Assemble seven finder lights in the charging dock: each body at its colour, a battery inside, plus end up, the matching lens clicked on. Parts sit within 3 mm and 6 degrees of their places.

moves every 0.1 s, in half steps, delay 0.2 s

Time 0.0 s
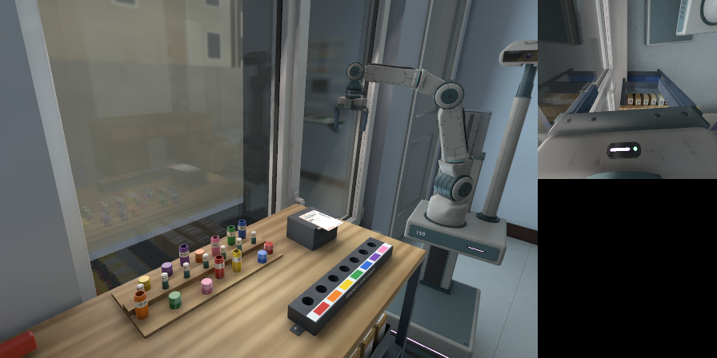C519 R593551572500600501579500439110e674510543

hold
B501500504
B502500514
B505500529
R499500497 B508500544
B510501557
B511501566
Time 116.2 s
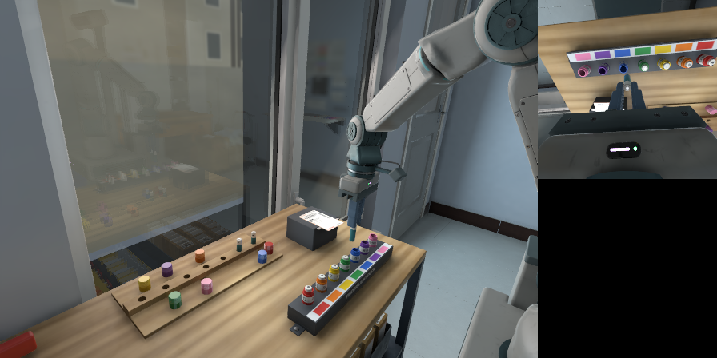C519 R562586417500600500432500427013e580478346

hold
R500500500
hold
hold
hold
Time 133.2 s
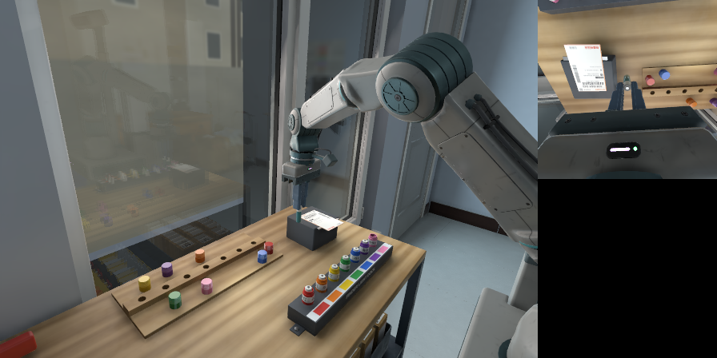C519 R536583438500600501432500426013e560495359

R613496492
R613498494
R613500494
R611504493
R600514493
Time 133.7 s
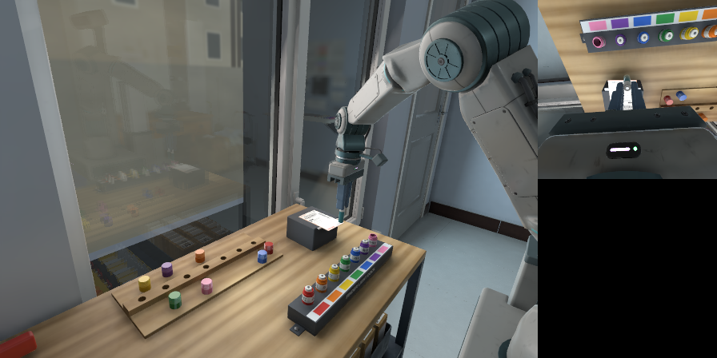C519 R565582437500600500432500426013e574485358

R584524494
R552530497
R522528499
R504518500
R500508500
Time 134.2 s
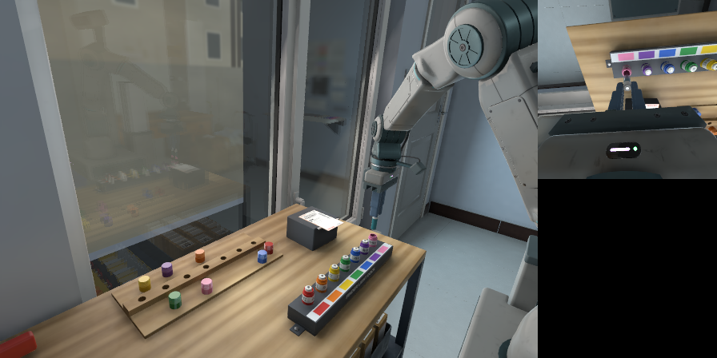C519 R580588436500600500432500426013e579483361

hold
hold
hold
R498504499
R498510499499500502500
R500518500
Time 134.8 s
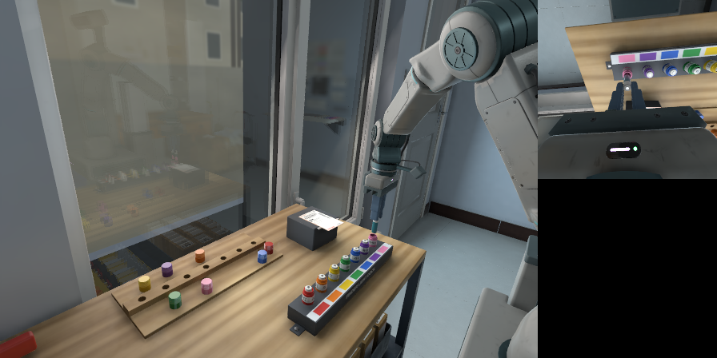C519 R580589436500600500432500426013e579483361

R502524501
R500534500
R498540499
R501538498
R500532500
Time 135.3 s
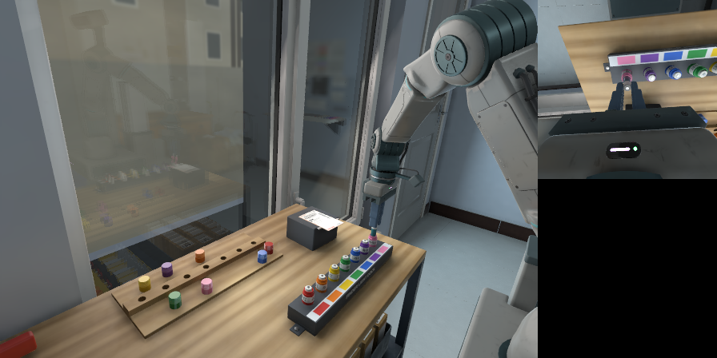C519 R580598436500600500432500427013e577486365

R500522500
R500512500
R500504500
Re491504500
R500500500
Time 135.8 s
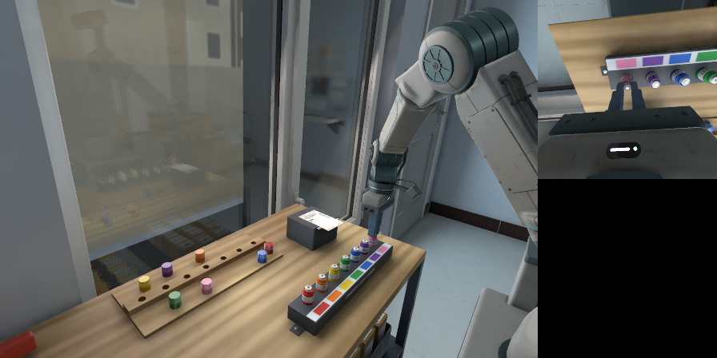C519 R580602436500600500432500426013e575488367

hold
R501500498500500500511
hold
R500500500
hold
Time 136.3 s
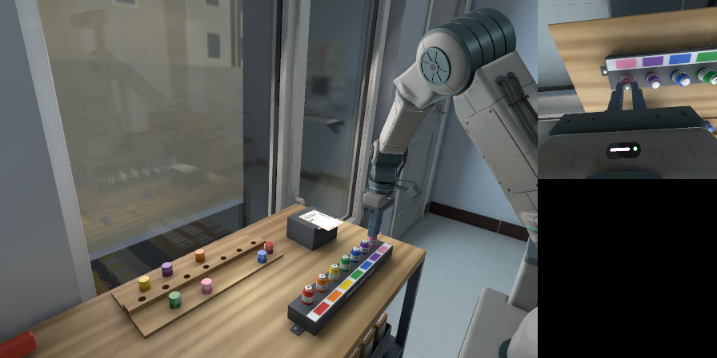C519 R580602436500600500432500426024e574488367

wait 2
R500482500
R494464499
R468456499500502500500
R436462500500502500512
R408478500500504500500
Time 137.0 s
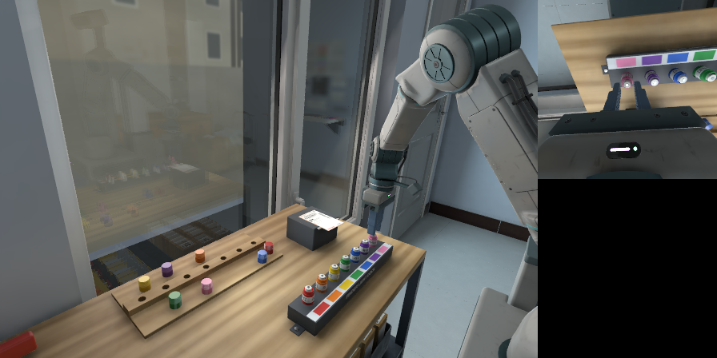C519 R579597436500600500432500426024e575486364

R395490499500506500500
R389498498500510500500
R389500498500512500500
R389502498500512500500
R391502499500512500500
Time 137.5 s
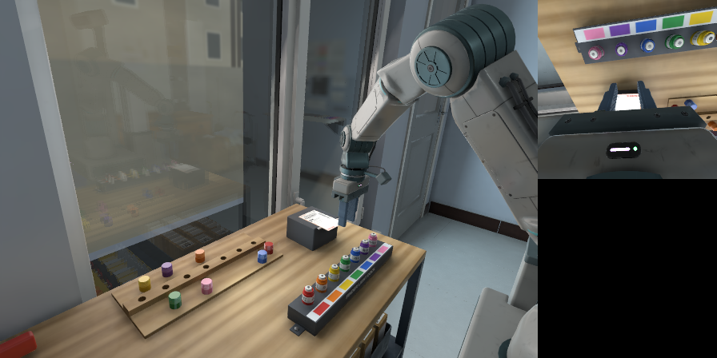C519 R551593435500600500427500432036e565491359

R390504500500512500500
R391508499500512500500
R391518499500510500500
R395528499500506500500e448558503
R408542500500504500500
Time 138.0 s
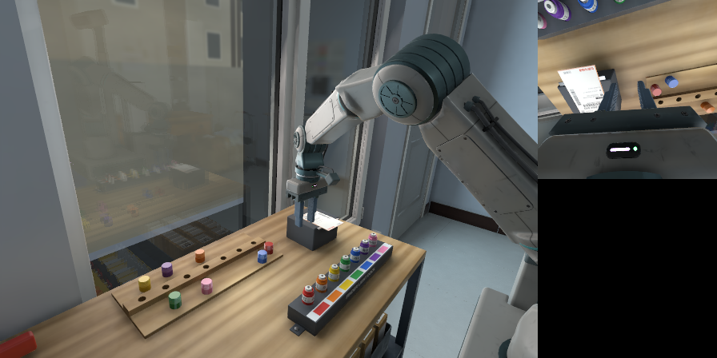C519 R523595434501600500420501440036e552502359

R426550499
R458544501
R484532501
R497518501
hold
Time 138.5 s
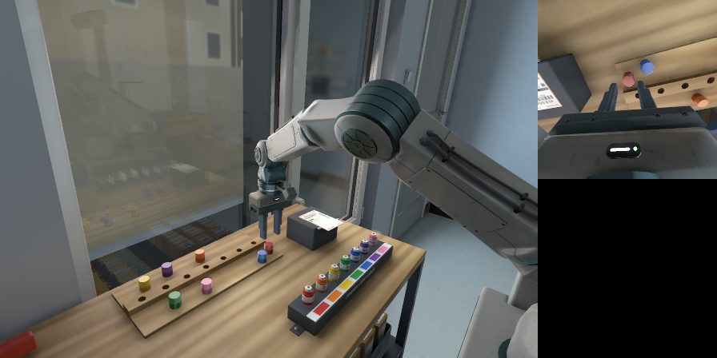C519 R507605434501600500419501441036e543514361

hold
hold
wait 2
R500508500
R500518500
R501526498500502500500
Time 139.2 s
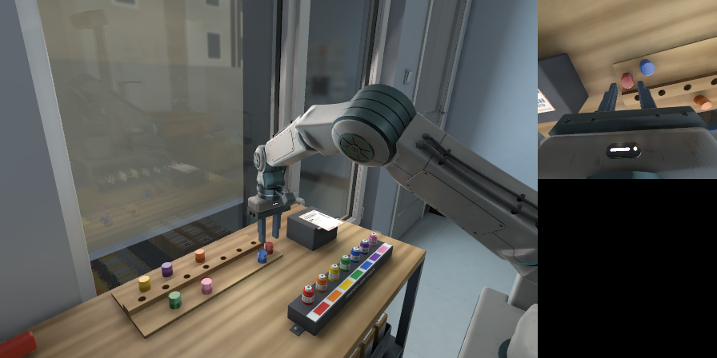C519 R507607434501600500419501441036e543514361

R501528498
R500524500
R502518501
R500510500
hold
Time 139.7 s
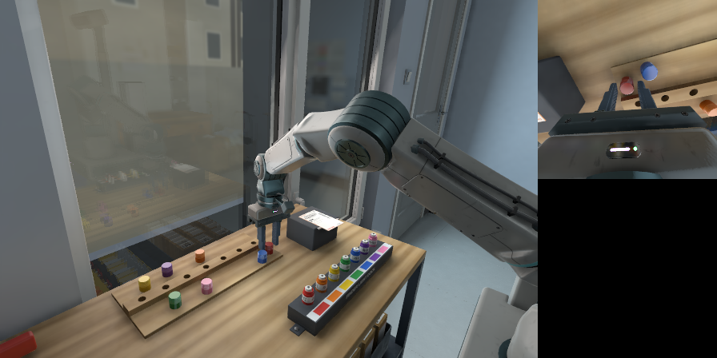C519 R507613434501600500419501442036e542517362

hold
R502500501500500500479
hold
R500500500
hold
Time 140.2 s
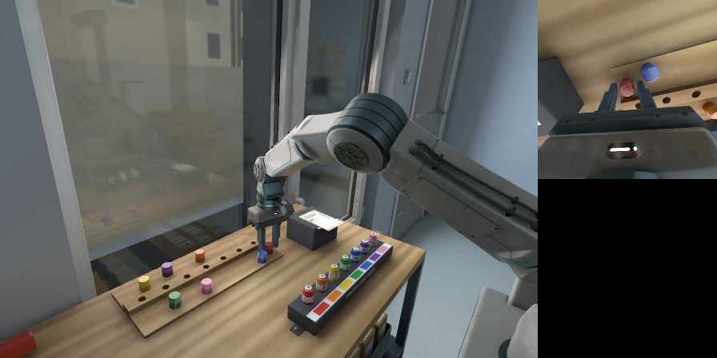C519 R507614434501600500419501442025e542517362

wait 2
R500484500
R501462498
R502436496
R504420491
R512420468500498500500
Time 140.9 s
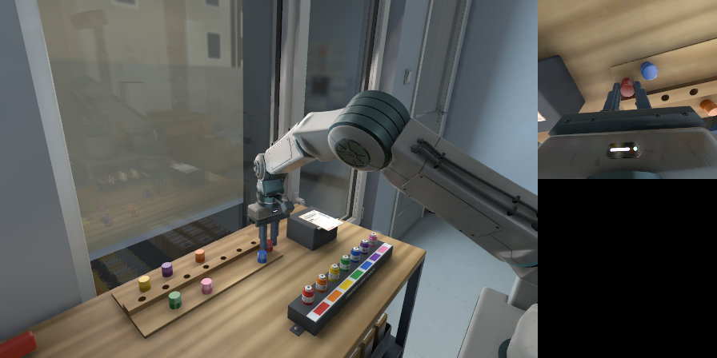C519 R507609434501600500419501442025e544514361

R523432440500496500500e525440439
R528450418500494500500
R531466408501492498500
R535478404501488498500
R536484402498486499500
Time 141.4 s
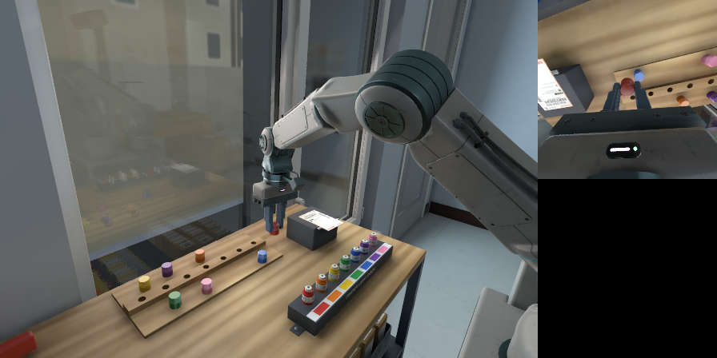C519 R512592421500600501421500439025e551498346

R534490401498486499500
R534496401498486499500
R535500399501486498500
R535506404500490500500
R530516415498494499500
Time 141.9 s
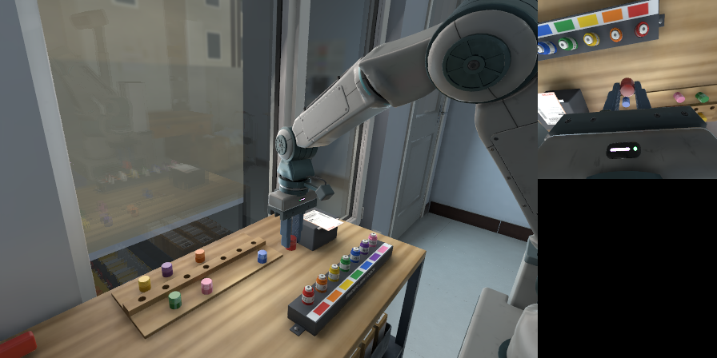C519 R522589393500600501430501429025e566485331

R525526430498496499500
R515530458
R506526483
R501516498
R500508500
